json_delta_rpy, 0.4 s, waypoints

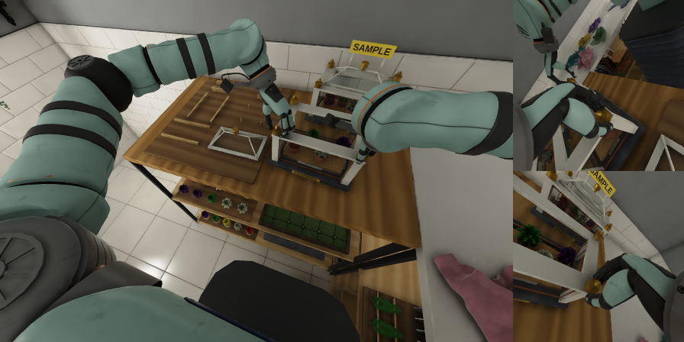R 483 -103 150, 0 0 -100, 87 -49 1, 26, tips 10 21 104, 17 59 104, 3 60 105. L 509 118 150, 0 0 -100, 35 94 0, 27, tips 13 -20 104, 20 -60 105, 5 -59 105. Base. Head 20 47. Camera 157 28 493, 50 23 -83, 34 -94 -6

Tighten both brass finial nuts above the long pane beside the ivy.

{"right": {"position": {"x": 1.3, "y": 2.4, "z": -1.1}, "rotation": {"roll": 0.0, "pitch": 0.1, "yaw": 17.2}, "grip": 0.31, "thumb": {"thumb_x": 1.1, "thumb_y": 1.0, "thumb_z": 0.5}, "index": {"index_x": 0.0, "index_y": -0.1, "index_z": -0.1}, "middle": {"middle_x": 0.0, "middle_y": -1.5, "middle_z": 0.0}}, "left": {"position": {"x": 2.5, "y": -0.4, "z": -0.5}, "rotation": {"roll": 0.0, "pitch": 0.1, "yaw": 17.3}, "grip": 0.33, "thumb": {"thumb_x": -0.2, "thumb_y": -1.5, "thumb_z": 0.2}, "index": {"index_x": -0.2, "index_y": 1.5, "index_z": 0.0}, "middle": {"middle_x": 0.0, "middle_y": 1.6, "middle_z": 0.0}}, "head": {"pan": -0.1, "tilt": 0.0}}
